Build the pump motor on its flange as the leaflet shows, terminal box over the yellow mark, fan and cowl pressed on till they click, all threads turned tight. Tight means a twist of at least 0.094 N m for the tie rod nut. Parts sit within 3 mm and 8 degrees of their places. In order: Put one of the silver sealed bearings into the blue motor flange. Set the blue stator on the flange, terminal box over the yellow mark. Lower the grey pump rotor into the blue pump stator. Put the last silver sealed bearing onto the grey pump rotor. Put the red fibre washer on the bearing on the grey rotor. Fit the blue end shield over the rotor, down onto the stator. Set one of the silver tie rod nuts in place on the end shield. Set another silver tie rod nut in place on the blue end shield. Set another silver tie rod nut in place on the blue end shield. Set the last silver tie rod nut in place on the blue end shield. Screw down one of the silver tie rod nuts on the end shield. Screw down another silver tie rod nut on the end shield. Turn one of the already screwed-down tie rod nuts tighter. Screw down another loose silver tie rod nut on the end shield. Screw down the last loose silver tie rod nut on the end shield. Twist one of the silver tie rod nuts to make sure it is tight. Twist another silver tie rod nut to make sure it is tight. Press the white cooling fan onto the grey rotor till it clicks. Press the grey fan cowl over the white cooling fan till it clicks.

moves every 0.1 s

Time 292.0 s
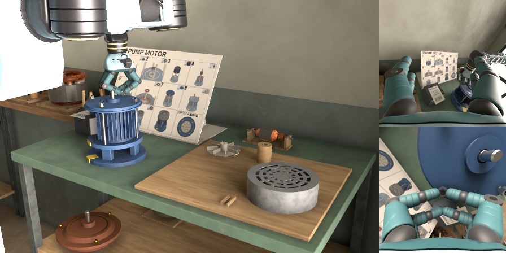C518 R444576554500600500413500450008t519488608i519513608m481506608r481494608e485510490 L369516583593507535535468412112t519566631i519434631m481434631r481566631e327568512

R509500501500552500500
R509500500500553500500e501497500
R509500498500553500500
R509500497501551500500
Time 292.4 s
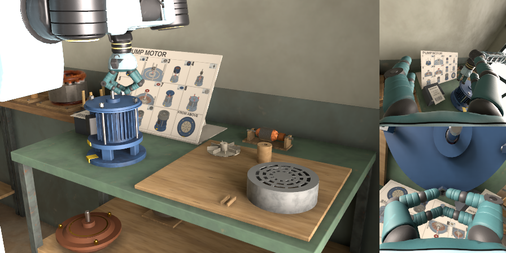C518 R448576555500600500402500519008t519488608i519512608m481506608r481494608e485509489 L369516583593507535535468412112t519566631i519434631m481434631r481566631e326568513

R508499496501546500500
R506500496500539500500
R504500496500525500500
R502500497500512500500
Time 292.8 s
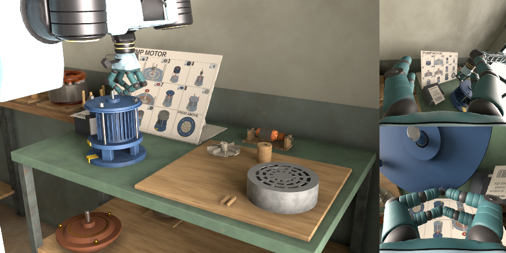C518 R450576554500600500418500558008t519488608i519512608m481506608r481494608e487509488 L369516583593507535535468412112t519566631i519434631m481434631r481566631e326568513

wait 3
Rt500502499i500497499m500498499r500502499
R500499499t500499500i500499500m500501500r500501500
Rt500498500i500502500m500502500r500498500
R500496499t500496500i500504500m500504500r500496500
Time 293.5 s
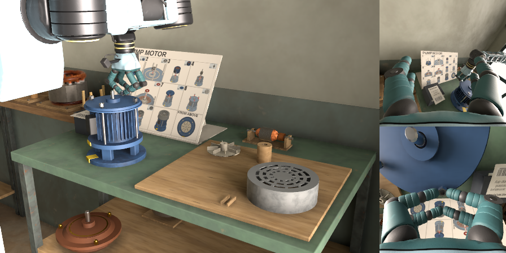C518 R450576554500600500419500558010t519487609i519513608m481507608r481493608e487509488 L369516583593507535535468412112t519566631i519434631m481434631r481566631e326568513

R501487498t500492500i500509500m500511500r500488500
R501476498t500492500m500511500r500488500
R500466498t500497500i500503500
R500461499m500505500r500496500
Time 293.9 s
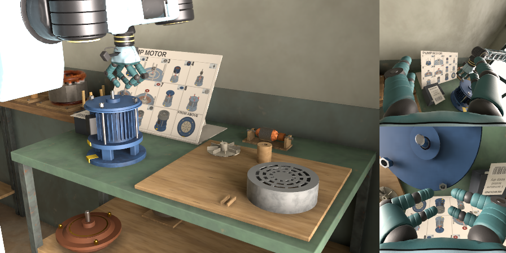C518 R450569554500600500419500558026t519479609i519521608m481518608r481482608e488505488 L369516583593507535535468412112t519566631i519434631m481434631r481566631e326568513

R500470498i500499501m500502501r500498501
hold
hold
hold
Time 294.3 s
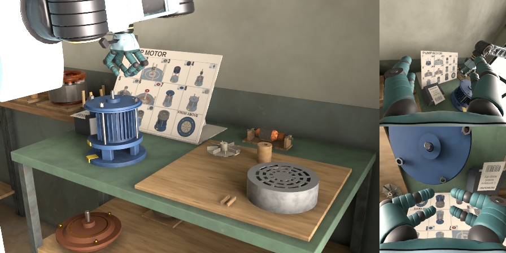C518 R450562554500600500419500558024t519480609i519520609m481520609r481480609e488502487 L369516583593507535535468412112t519566631i519434631m481434631r481566631e326568513

hold
Rt500500501m500501500
Rt500495508i500505507m500506507r500495507
Rt500481518i500519518m500520518r500481518
Rt500467520i500536521m500535521r500465521
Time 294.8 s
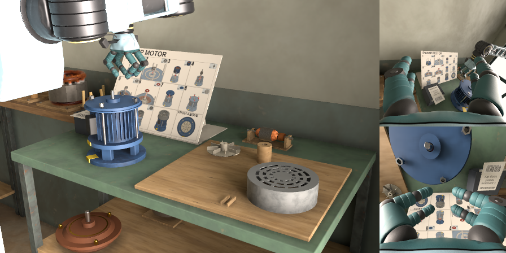C518 R450562554500600500419500558037t519473619i519526617m481527617r481474617e488502488 L369516583593507535535468412112t519566631i519434631m481434631r481566631e326568513

Rt500463513i500536515m500535515r500464515
Rt500476505i500529505m500528505r500471505
R500499499t500487500
hold
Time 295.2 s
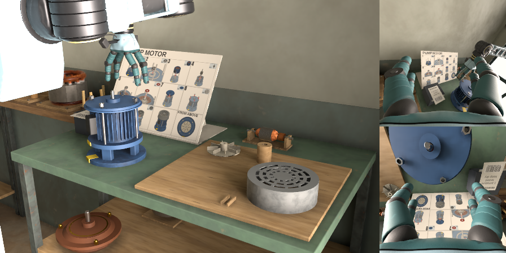C518 R450562554500600500419500558111t519436632i519564632m481564631r481436631e488502488 L369516583593507535535468412112t519566631i519434631m481434631r481566631e326568513

hold
R499499499500489500500t500505500i500494500m500493500r500507500
R497499500500475500500t500512500i500488500m500487500r500513500
R494498501500455500500t500511500i500489500m500488500r500512500
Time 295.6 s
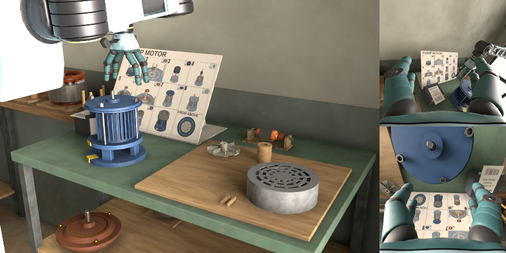C518 R449562554500600500413500549104t519440632i519560632m481559631r481440631e488502488 L369516583593507535535468412112t519566631i519434631m481434631r481566631e326568513

R491496501500440500500t500511500i500489500m500488500r500511500
R489495499500431500500t500511500i500489500m500488500r500512500
R488495497500428500500t500511500i500489500m500488500r500512500
R489495494500427500500t500510500i500489500m500488500r500511500
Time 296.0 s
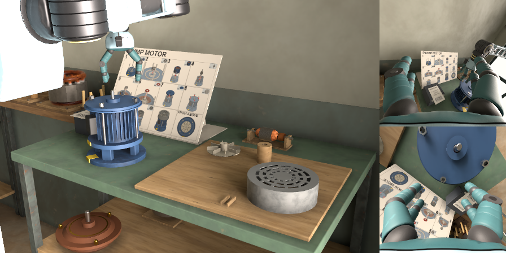C518 R446561555500600500401500485079t519453632i519549632m481547631r481453631e486502489 L369516583593507535535468412112t519566631i519434631m481434631r481566631e326568513

R490496492500426500500t500511500i500489500m500488500r500511500
R492497490500426500500t500511500i500489500m500488500r500512500
R494498489500426500500t500511500i500489500m500488500r500512500
R497499488500427500500t500512500i500488500m500488500r500512500
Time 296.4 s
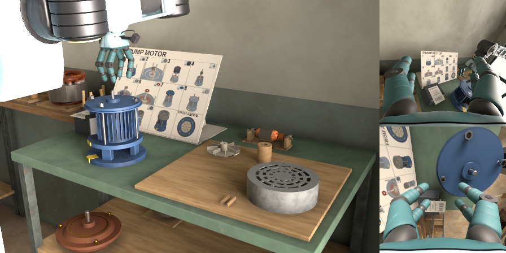C518 R442559552500600500459500409050t519468632i519534632m481531631r481468631e486503489 L369516583593507535535468412112t519566631i519434631m481434631r481566631e326568513

R499500487500427500500t500513500i500488500m500488500r500512500
R501500486499427500500t500513500i500487500m500487500r500513500
R504500487499426500500t500512500i500486500m500488500r500513500
R506499488499426500500t500507499i500488499m500494499r500506499
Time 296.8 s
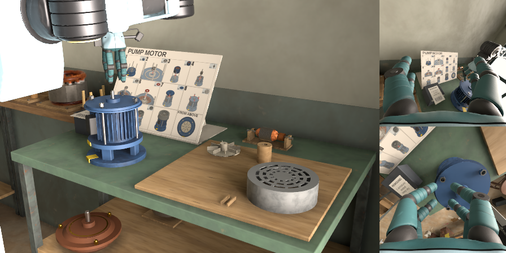C518 R442560548501600500534500406023t519482632i519522632m481518631r481480631e489503487 L369516583593507535535468412112t519566631i519434631m481434631r481566631e326568513

R508499490500426501500t500504499i500493499m500495499r500506499
R510499492500427501500t500504499i500496499m500496499r500504499
R511500495500427500500t500506498i500493497m500491497r500509497
R512500497500426500500t500501500i500497500m500499500r500501500
